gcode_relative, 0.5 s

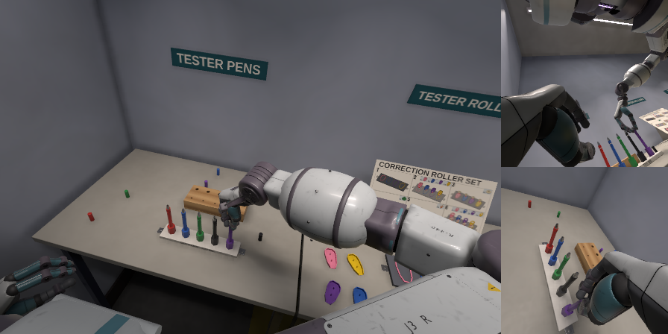R 571 -178 983, -9 -7 -99, 73 67 -11, 0, tips 21 49 153, 34 71 154, 9 69 154. L 292 177 965, 78 -57 -26, -22 15 -96, 30, tips 22 -33 154, 30 -83 155, 6 -84 154. Base. Camera 74 -304 1598, 79 13 -60, 23 -97 8

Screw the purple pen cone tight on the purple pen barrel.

T1 G91 G1 X-0.7 Y2.8 Z0.7 A-0.2 B-0.2 C-42.1 S0.4
T2 G91 G1 X0.0 Y0.0 Z0.0 A0.0 B0.0 C0.0 S29.8
